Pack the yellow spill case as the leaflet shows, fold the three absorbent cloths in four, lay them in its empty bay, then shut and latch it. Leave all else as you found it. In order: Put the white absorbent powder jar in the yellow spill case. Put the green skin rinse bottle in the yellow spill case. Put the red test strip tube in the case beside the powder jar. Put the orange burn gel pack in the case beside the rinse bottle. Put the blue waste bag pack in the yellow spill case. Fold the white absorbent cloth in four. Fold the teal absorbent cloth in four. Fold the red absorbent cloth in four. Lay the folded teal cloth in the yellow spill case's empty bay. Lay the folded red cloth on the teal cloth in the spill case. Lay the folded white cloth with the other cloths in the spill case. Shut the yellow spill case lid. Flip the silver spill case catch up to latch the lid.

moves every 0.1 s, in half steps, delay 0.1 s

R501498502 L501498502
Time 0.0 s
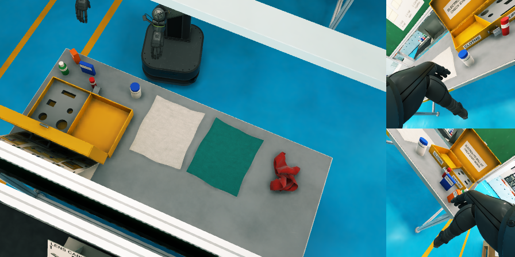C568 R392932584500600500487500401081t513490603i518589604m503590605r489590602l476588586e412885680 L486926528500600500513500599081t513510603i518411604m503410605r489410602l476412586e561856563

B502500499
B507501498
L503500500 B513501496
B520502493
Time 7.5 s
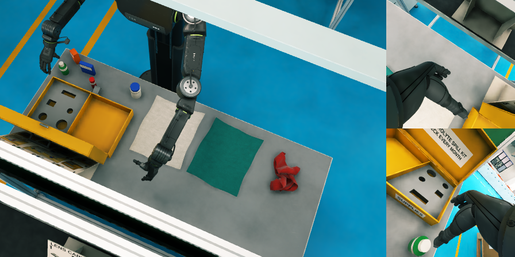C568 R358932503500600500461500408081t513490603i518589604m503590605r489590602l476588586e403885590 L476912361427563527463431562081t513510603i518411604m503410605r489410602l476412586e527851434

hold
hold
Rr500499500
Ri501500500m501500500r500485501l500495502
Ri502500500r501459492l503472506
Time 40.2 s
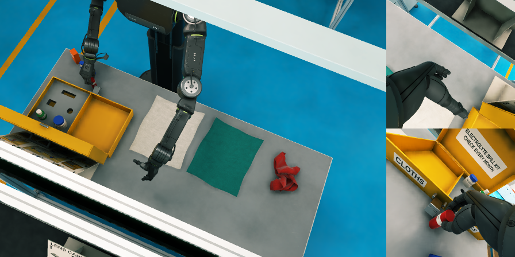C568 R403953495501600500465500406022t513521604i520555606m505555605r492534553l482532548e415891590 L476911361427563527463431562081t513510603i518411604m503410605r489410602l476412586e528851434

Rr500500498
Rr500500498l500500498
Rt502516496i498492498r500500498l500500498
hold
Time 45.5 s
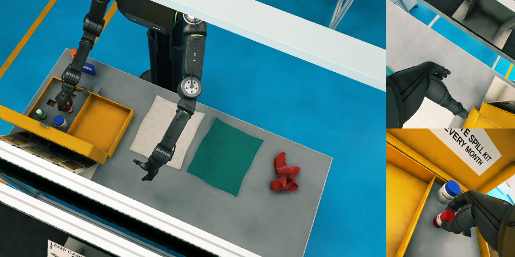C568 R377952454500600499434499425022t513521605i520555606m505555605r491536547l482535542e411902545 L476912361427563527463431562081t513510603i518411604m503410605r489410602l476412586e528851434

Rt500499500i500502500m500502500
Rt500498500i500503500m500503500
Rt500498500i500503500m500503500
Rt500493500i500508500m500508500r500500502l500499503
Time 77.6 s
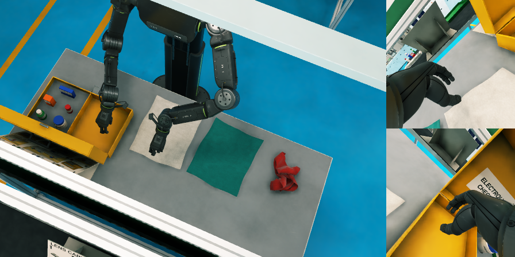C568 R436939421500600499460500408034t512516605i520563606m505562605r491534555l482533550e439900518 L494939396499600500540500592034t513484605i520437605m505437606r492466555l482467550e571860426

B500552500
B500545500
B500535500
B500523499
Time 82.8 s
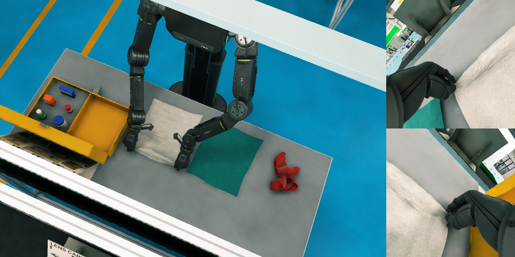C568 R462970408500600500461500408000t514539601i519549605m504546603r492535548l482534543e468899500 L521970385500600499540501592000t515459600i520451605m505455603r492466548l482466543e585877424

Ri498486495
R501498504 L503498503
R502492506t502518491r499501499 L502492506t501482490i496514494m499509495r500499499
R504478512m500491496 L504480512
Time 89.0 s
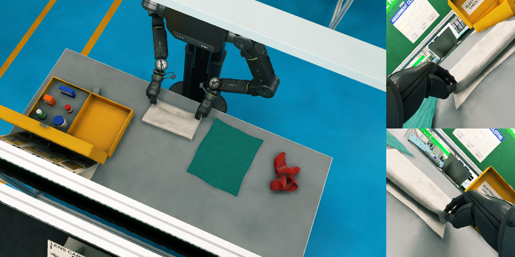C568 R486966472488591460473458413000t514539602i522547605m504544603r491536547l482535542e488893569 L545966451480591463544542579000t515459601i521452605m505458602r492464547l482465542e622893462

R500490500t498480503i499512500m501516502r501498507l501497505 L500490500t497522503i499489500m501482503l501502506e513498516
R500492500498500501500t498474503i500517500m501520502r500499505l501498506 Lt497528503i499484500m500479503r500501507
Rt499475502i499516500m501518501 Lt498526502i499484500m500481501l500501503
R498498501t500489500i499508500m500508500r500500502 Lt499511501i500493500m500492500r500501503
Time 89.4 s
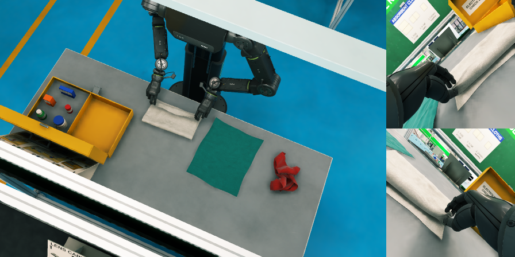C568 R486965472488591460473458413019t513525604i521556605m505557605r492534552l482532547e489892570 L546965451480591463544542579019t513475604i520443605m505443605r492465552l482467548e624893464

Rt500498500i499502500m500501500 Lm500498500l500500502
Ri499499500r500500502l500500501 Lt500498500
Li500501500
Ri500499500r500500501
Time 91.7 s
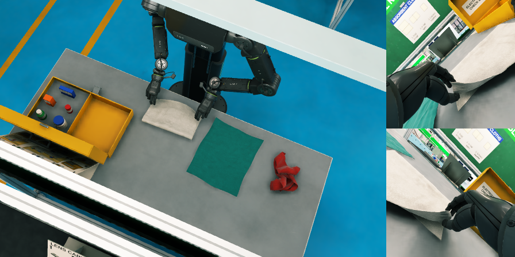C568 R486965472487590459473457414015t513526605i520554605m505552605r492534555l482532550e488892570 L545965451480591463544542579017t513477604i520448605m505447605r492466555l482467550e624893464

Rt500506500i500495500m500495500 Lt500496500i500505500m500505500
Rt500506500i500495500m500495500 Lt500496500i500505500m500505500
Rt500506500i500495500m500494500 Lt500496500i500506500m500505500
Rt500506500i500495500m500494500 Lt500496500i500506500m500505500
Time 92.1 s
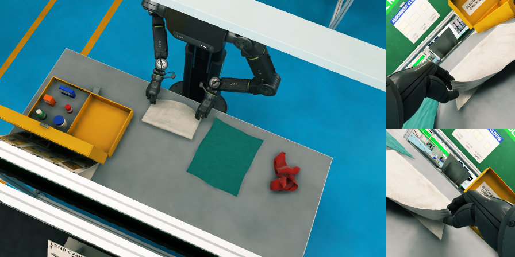C568 R486965472487590459473457414002t513532605i520548605m505547606r492534555l482532550e488892570 L545965451480591463544542579007t513473604i520453606m505453606r492466555l482467550e624893464

Rt500506499i500495500m500494499 Lt500496500i500506499m500506500
Rt500507499i500494500m500493499 Lt500495500i500506498m500506499
Rt500506499i499494499 Lt500495500m500505499
Rt500504499i499493498m500497499 Lt500495500
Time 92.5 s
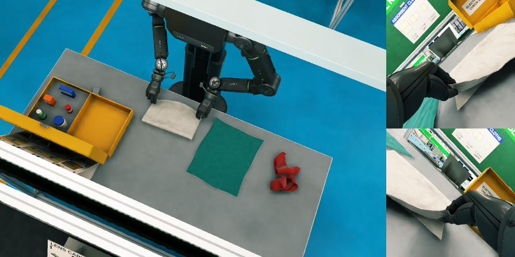C568 R486965472487590459473457414000t513533606i521544606m506543607r492534555l482532550e488892570 L545965451480591463544542579000t513469605i521459605m505460605r492466555l482467550e624893464

Rt500516495i498492497m499491495l500500499 Lt500493500m500502500
Rt502525491i496489496m498487493r500500498l501500498 Lt500492499
Rt503531487i495487494m497484491 Lt500491499
Rr500500498l501501498 Lt501488496i497503499m499506497l500500499
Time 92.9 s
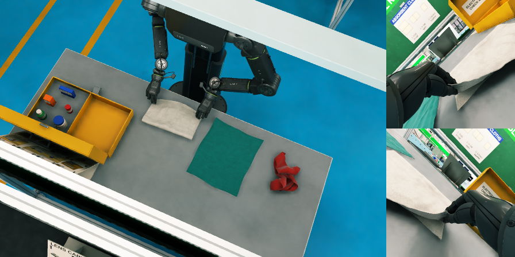C568 R486965472487590459473457414000t513534606i521543606m506542607r492534554l482532549e488892570 L545965451480591463544542579000t512467606i521459605m505460606r492466555l482467550e624893464

Rr500500498l501500498 Lt502480491i496507497m499510494r500500498l500500498
Rr500500498 Lt503472488i495512495m498513492l501500498
Rm499490494r500500498l500500498 Lr500500497l501500498
Rr500500498l500500498 Li496513494l501500498
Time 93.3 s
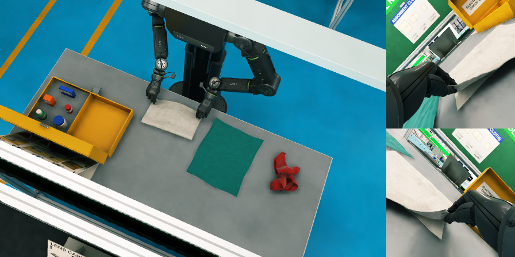C568 R486965472487590459473457414000t512536606i516545606m504534603r492534552l483533547e488892570 L545965451480591463544542579000t512463605i519458606m504462605r492466554l482467549e624893464

Rr500500498 Lr500500498
Rr500500498l500500498 Lr500500498l500500498
Rr500500498 Lr500500498l500500498
Rr500501498l500501499 Lr500500498
Rl500501499 Li494512495r500500498l500500498
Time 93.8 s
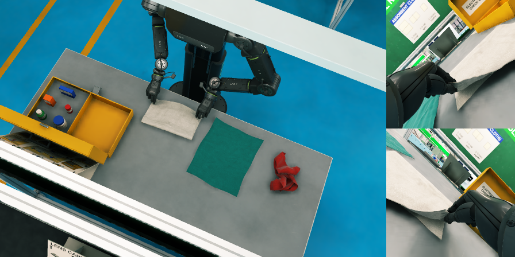C568 R486965472487590459473457414000t513536606i516545606m504534603r492534549l482533544e488892570 L545965451480591463544542579000t513462605i522459605m505463605r492467550l482467545e624893464

Lr500499498
R500498500r499501499l500501499 L500498500l500499498
R499496498 L500496500r500499499e506500508
R498494494 L499492498r500499499e509498511
R495490491r500501499l500501500 L499488496l500499499e513496513
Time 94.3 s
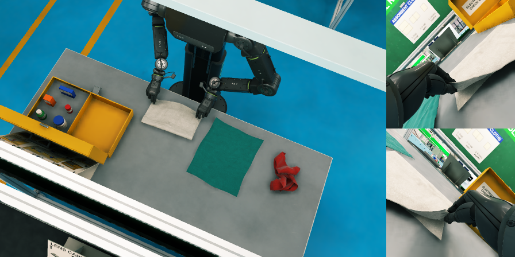C568 R486965471487591459473457414000t513536606i516545606m504534603r491535547l482534543e488892570 L545965450480591463544542579000t513462605i521458605m505463605r492466548l482466543e624893464

R494490489 L501490494e510496510
R494498489 L502498493r499499499
R495504491 L502506496
R498508494 L500510497
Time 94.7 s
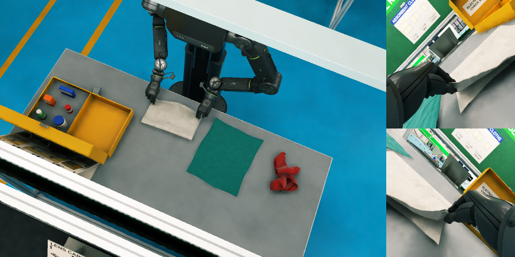C568 R485964470487591459473457414000t513536606i516545606m504534603r491536547l482535543e489892570 L546964450480591463544542579000t513462605i521458605m505463605r492465547l482465543e625892466

R500508497
L500504500r500499500
hold
hold
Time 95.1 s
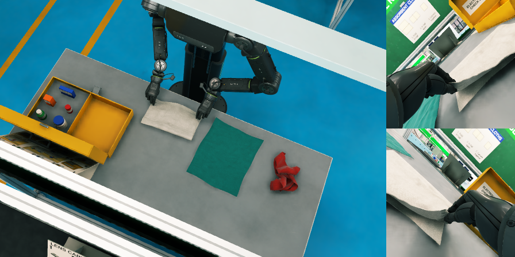C568 R485965469487591459473457414000t513536606i516545606m504534603r491536547l482535543e489893569 L546965449480591463544542579000t513462605i521458605m505463605r491464547l482465542e625893466

hold
R500500503t503525490i500485494m499496497r500500501 L501500502t502479490i496510495m499507495l500500501
R499500506t501516494i501489496m500500499l501498502 L502500506t501487494i497507497m499503497r500500502l501501502
R502500512t500500498i503498498m501511501r500499504l500499504 L506500511t500502498i498498499m500492500r500503505l500501504
R502498519t499501499i503497499m501507502r500498505l500498504 L511500514t499502500i498499500m501495501r500502507l500501504
R498498530t498494498i501502498m501513502r500499504l500499503 L522498518t500508500i499494500m501491501l500501503
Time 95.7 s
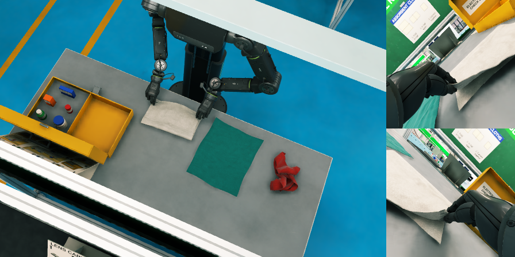C568 R485965470488591459473457414000t514536605i519545606m505536603r491536548l482534544e489893569 L546965450480591463544542579000t513462604i522458605m504462604r491464549l482466544e625893466

R492498538t498488499i500509499m500518503 L532496520t500515500i498489499m501488501r500500504
R484494544t498481498i500516498m500516501r500500502l501500501 L544492519t499522499i498482498m500487500l500500501
R478486543t500481499i500519499m499517500l501500501 L550486514t500520499i499481499m500481500l500500501
R482468538t500486500i500513500m500512500r500500502l500500501 L548468505t500513500i500487500m500485500e546466506
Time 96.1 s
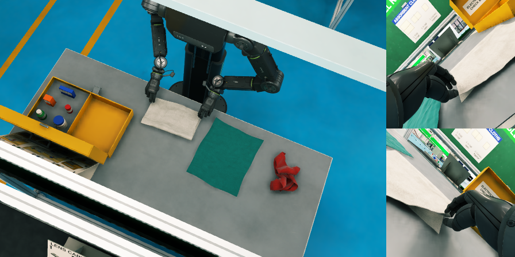C568 R484964475487591459473457414015t512526604i520553605m505554605r492535553l482533547e486890572 L550964453480591463544542579014t513475604i519447605m505449605r491466555l482467548e628891467

R486448527502500499500t501493501i500507501l500500501 L539448497502500499500t500505501i501494501l501500501e551458503
R494430512509496498500t500498501r500500501l500500502e499464540 L524430488509506495500i501499501l501500501
R504416499517490496500e449466526 L512420483515510490500l501500501
R514418492523486494500r500499501e402472510 L503420482520514489500l500500501
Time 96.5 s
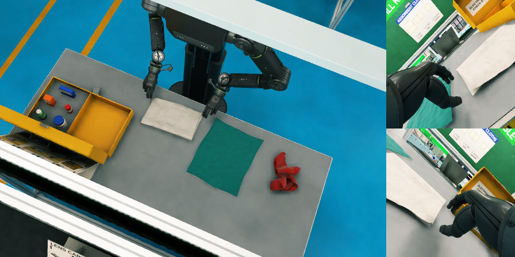C568 R482958480488591461473459413041t512512604i520566605m505565605r492535554l482533549e484885578 L557958453480591464545541579041t513487604i520434605m505435605r491466556l482467549e636885467

R515442493521486494500e409480499 L497440487515512490500l500500501
Re442490495
hold
hold
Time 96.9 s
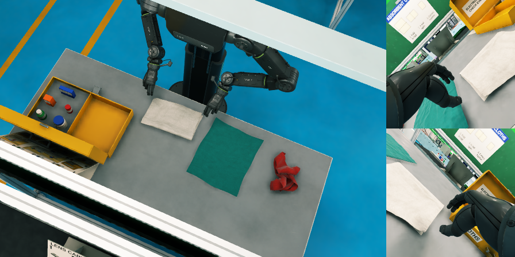C568 R483948479492595469478468408040t512513604i520566605m505565605r492534555l482533550e472882579 L557948451483595474552531580040t513487605i520434605m505434605r491466556l482467550e641878462

hold
hold
R506498498500496500500 L496500495502504499500
R513498494503492500500t500501500m500499500 L492500491502508499500t500499500
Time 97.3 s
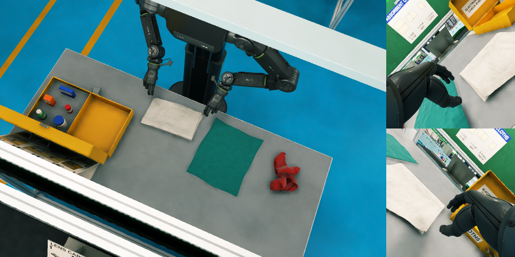C568 R484947479493595470479469407040t512513604i520566605m505565605r492534555l482533550e471882579 L557947451483595474552531579040t513487605i520434605m505434605r491466556l482467550e641877462

R527496489507482499500i500499500 L486500480505518496500i500501500m500501500
R540496483512472498500i499500500 L480500472506526495500i499500500m500500501
R551496480514464499500t500505500i499497500m500498500l500500499 L475498466508534494500i500501500m500501500
R554496477514462499500t500501500i499500500m500499500l501500500 L473498463509536492500
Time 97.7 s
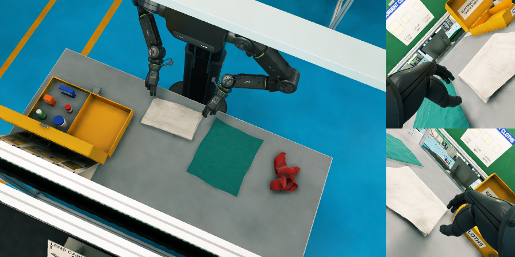C568 R487947478495596472486472405039t512514604i520565605m505565605r492534555l482533550e466882577 L556947449483596477559529576039t513486605i520435605m505435605r491466556l482467550e641876459

R554496477514460499500t500505500i500498500m500497500 L473498463508538491500t500499500i500501500m500501500
R556496478514460499500t500499500i501500500m500499500 L473498463508538491500
R558498479513458500500i501499500m500501500 L472498466507538492500t500494499i500502500m500502500r500500499
R559498478513458500500t500499500i500499500m500501500 L472498466507538492500t500499500i500501500r500501500
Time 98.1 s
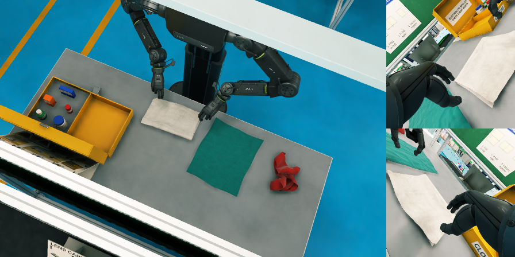C568 R496946474501598479505479402034t513517604i520564605m505562605r492534555l483533550e457885567 L551947443484597485574522564038t513486605i520436605m505435605r491466556l482467550e641873452

R558498476511458501500 L474498467507538492500m500501500
R558498476511458501500i499500500 L472498469507538492500t500501500
R558498476510458502500i500499500m500499500 L473498470505538493500
R560498475508456501500 L472498471505540493500t500499500r500499500
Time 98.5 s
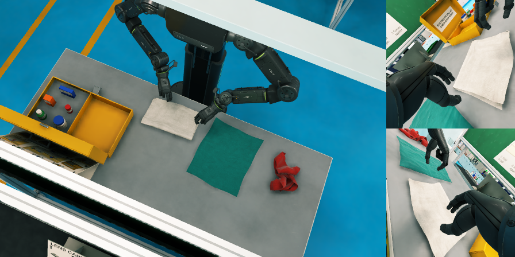C568 R505946471503599486527486405035t512516604i520563605m505563605r492534555l483533550e451889556 L547947438486599491586517548035t513484605i520437605m505437605r492467556l482467550e638870445

R560500475507456502500 L475498472504540492500t499500500i500501500m500501500
R558500476507456502500i500501500 L475498472504540492500t500499500
R555500476505458503500i500499500 L476498473502538493500t499500500
R552500476505458503500e491512409 L476498476502538493500t501500500
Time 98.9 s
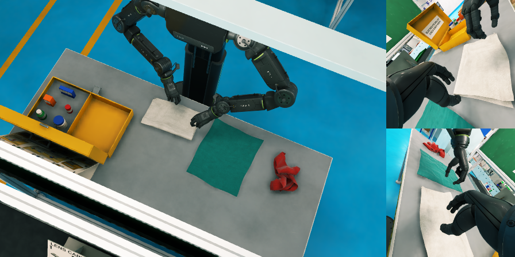C568 R515946467504600491548490413034t512516604i520563605m505562605r492534555l483533550e449893543 L543948434489599496595512528034t512484604i520437605m505437605r492466556l482467550e633866436

R551502477505458503500i500499500 L474498477501538494500t500501500
R551504477505458503500t500501500 L475500479501538494500t501500500
R549506478503458503500 L475502479499540493500t500499500
R551506477503458503500 L478504479499540493500t500499500
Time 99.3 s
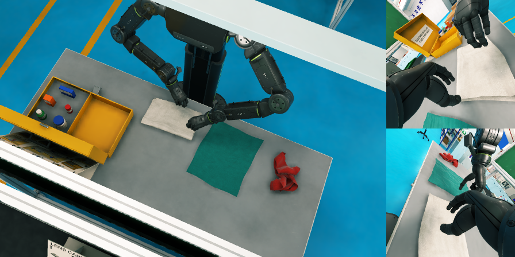C568 R523947463504600495567494426034t512516604i520562605m505562605r492534555l483533550e448894530 L539948430491600499599509508034t513484604i520438605m505438605r492466556l482467550e625861426

R551508477504458505500 L478506479498540491500
R552510476504458505500t500501500 L478506479498538491500
R557514475505458503500m500499500 L478510479498538491500i500501500m500501500
R560520472504460505500 L478516479498538491500
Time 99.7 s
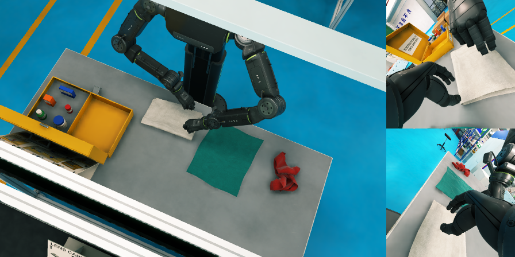C568 R531948459502600497582497443033t513517604i520562605m505562605r492534555l483533550e450895516 L535949427495600500599505486033t513483604i520438605m505438605r492466556l482467550e611853415

R564536471503466503500 L481532482499534493500
R566550470503472503500 L485548484499528493500
R552554479 L491552492499518496500
R536548487 L495546497
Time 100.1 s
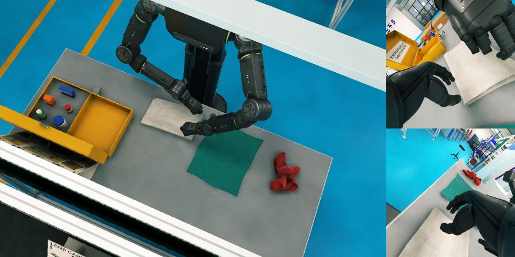C568 R540953455500600500592500460032t513517604i520562605m505562605r492534555l483533550e458896503 L532953424499600500595501468032t513483604i520439605m505438605r492466556l482467550e594848410

R517532496 L497530503
hold
hold
L500502503
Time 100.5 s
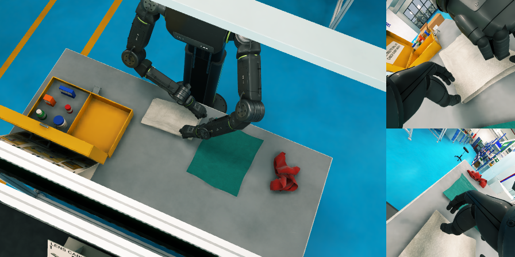C568 R545960453500600500593500464032t513517604i520562605m505561605r492534555l483533550e463897499 L532959423500600500593500464032t513483604i520439605m505438605r492466556l482467550e590851410

hold
hold
hold
hold
R500498503 L500498503
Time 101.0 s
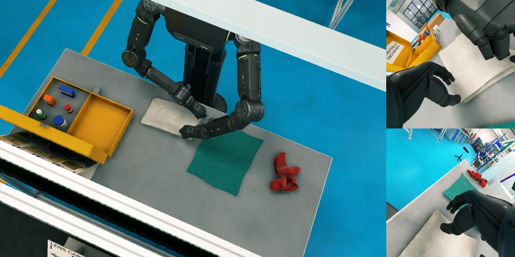C568 R545960453500600500593500464032t513517604i520562605m505561605r492534555l483533550e463897500 L532960423500600500593500464032t513483604i520439605m505438605r492466556l482467550e590852410

hold
R500498503 L500498503
R500498503
L500498503
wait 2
R500506503 L500504503
R500514503 L503514503501500502500
R501528504500500503500 L505530506501500504500
R504540505501500504500 L508542507502500506500
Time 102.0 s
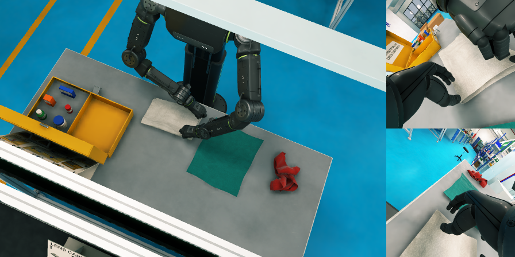C568 R545961453500600500593500464032t513517604i520562605m505561605r492534555l483533550e463897500 L532960423500600500593500464032t513483604i520439605m505438605r492466556l482467550e590852411

R504540505502500506500 L507542505
R504532505 L505534503
R503524503 L503526503500500503500
R501520504 L501520504
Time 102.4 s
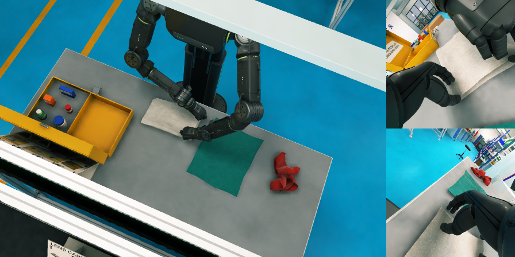C568 R545966453497600501593503464032t513517604i520562605m505561605r492534555l483533550e466898499 L533966424497600501593503464032t513483604i520439605m505438605r492466556l482467550e590859413

R500516503 L500516503
R500512503 L500512503
hold
hold
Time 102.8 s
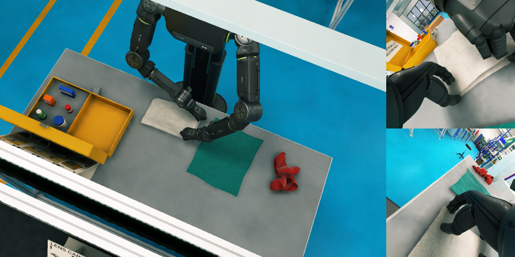C568 R546969454497600502593503464032t513517604i520562605m505561605r492534555l483533550e468898499 L533969424496600501593504464032t513483604i520439605m505438605r492466556l482467550e590861414

hold
Rm500501500
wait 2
Rt500504500i500496501m500496501 Lt500495500i500504500m500504500
Lt501489498i500505499m500505498r500500499l500500499
Rt500501500i501500500m500501500 Lt502478494i499510498m500510497r500500497l500500498
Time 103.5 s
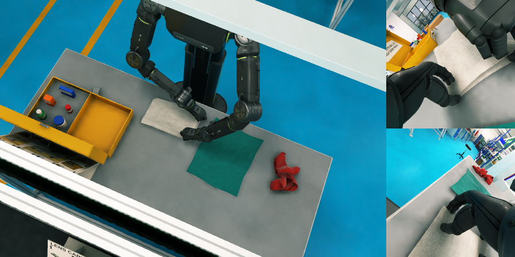C568 R546969453497600501593503464031t513518605i520561605m505561605r492534555l483533550e468898499 L533970424497600501593504464032t513483604i520439605m505439605r492466556l482467550e590861414

Rt501513497i500494498m500495498r500500499l500500499 Lt503470489i498514496m499514495l501500498
Rt502522493i499489497m500490496r500500497l500500498 Lt502478492l501500498
Rt502523492i499488497m499488496 Lt501491497i499507498m500506498r500500498l501499498
R500502503t502520492i499489497m499490497l501500498 Lt501490496i499509498m500507498r500500498
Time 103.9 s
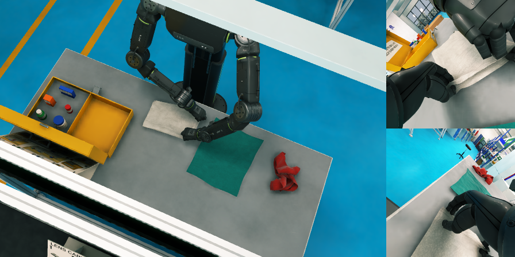C568 R546970453497600501593503464013t513529602i520555604m505555604r492534554l482533549e468898499 L533970424496600501593504464000t514462599i519449603m504450602r492466553l482467548e590862414

Rt501513495i499492498m499493498r500500498l501500498 Lt501489495i499510497m500508497r500500498l500500498
Ri499492498m500494499r500500498 Lt501487494i499511497m500509497r500500498l500500498
Rt501511495i498491497m500493498r500500498l500500498 Lt501486493i499512496m500510496r500500498
Rt502512494i498490497m500493498r500500498l500500498 Lr500500498l500500498
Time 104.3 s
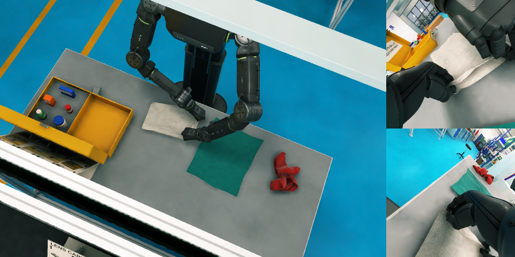C568 R546970453497600501593503464000t514542599i519549603m504547602r492534552l483533547e468898499 L533970424496600501593504464000t514462600i519449604m505451603r492466551l482466546e590862414

Rt502513493i498489496m500492497r500500498 Lt501485493i499513496m499510496r500499498
Ri499488496r500500498l500500498 Lt501484492l500499498
Rt502514493r500501498 Li498513495m499511495l500499499
Rm500493497l500501499 Lt501482492i498514495r500499499
Rt502515492i498489495
Ri497488495m499492496r500501499 Lt501482491m499511494
R500498503t501515492l500501499 L498500501t501481490i497515494m499512494r499499499
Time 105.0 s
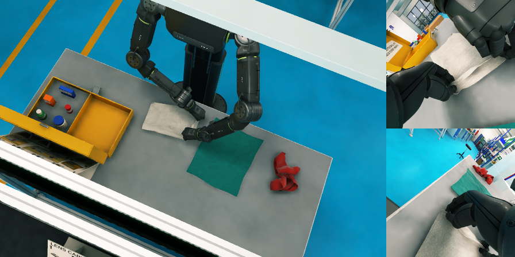C568 R546970453497600501593503464000t515542600i520547604m506544603r492534548l482534544e468898499 L533970424496600501593504464000t516462601i520450605m506452604r492465548l482465543e590862414

R498494504m499491496 L498496501
R494488505t502515492r499501499 L495490504
R489478506 L489480506i497516494
R485470507i498487495m499491495 L485470507m496513494
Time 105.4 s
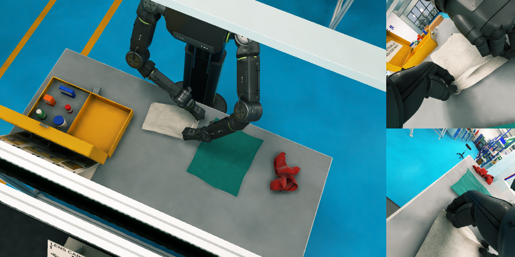C568 R545969454497600502593503464000t514543600i519547604m505544603r492535547l482535543e467898500 L533969424496600501593504464000t516462601i520450605m508453604r491464547l482465543e590861414

R482464509t502516491r500501500 L482464509t500480490
R480462511 L482462509m497513493
R483462511 L482462509i496516493
R485466510 L483466508i496517493
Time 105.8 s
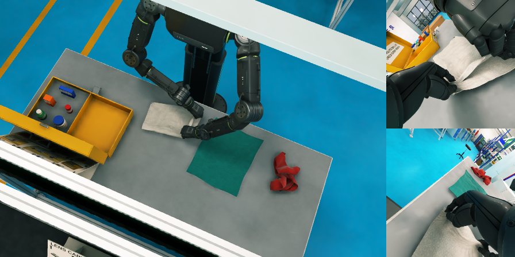C568 R543964455497600501593503464000t514544600i520547605m503542603r491536547l482535543e463897501 L530964425496600501593504464000t517461601i521450606m503460602r491464547l482465543e590858413

R488474507i497486494 L488474507m502505498
R492484506 L492482506
Rt502514492 Lt500481489m501505497
Lt500480489i497518493m499507496
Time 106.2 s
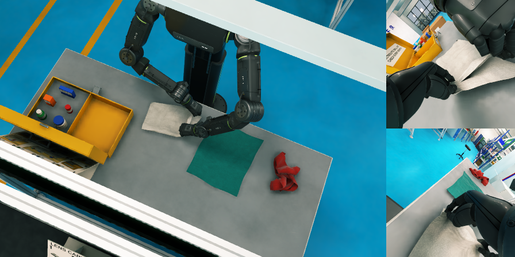C568 R541960456497600501593503464000t514545599i520547605m503542603r491536547l482535543e460896502 L528960426496600501593504464000t517461602i520450606m506460602r491464547l482465543e590855411

R500498503m502492495 L498498501t499479489
hold
Rm501491495
Ri496486493 Lt498479488m499505497
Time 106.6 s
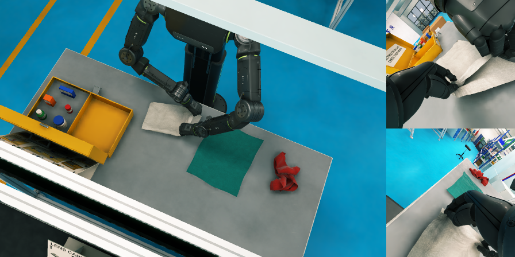C568 R540959456497600502593503464000t516547598i521547605m506543603r491536547l482535543e460896502 L528959426496600501593504464000t519460602i526452606m505463601r491464547l482465543e590854411

Rt500512493
hold
Ri495483493 Lt497479488i491517493m499504498
hold
